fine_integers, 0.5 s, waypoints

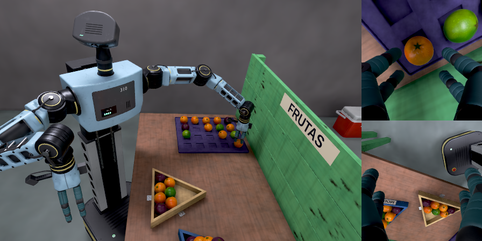R 402 -316 324, 0 0 -100, -96 29 0, 112, tips 19 -66 131, 19 66 131, -19 66 131, -19 -66 131. L 425 633 83, -1 14 -99, -37 92 13, 53, tips 19 34 131, 19 -34 131, -19 -35 131, -19 35 131. Base. Camera 891 -398 928, -56 59 -58, 68 73 8
40213,-31608,32427,-18657,25251,-44,11170,1857,-6586,13115,1857,6570,13121,-1857,6569,13121,-1857,-6570,13121,42533,63326,8283,-5891,30587,2194,5253,1913,3424,13126,1857,-3450,13071,-1857,-3463,13100,-1857,3461,13081,0,0,0

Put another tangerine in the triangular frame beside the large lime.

40239,-31582,32424,-18658,25252,-46,11170,1857,-6583,13117,1857,6567,13123,-1857,6567,13123,-1857,-6567,13123,42515,63389,4476,-6018,30530,2088,4186,1867,2948,13129,1857,-3000,13071,-1857,-2916,13104,-1857,2913,13085,-10,-4,0
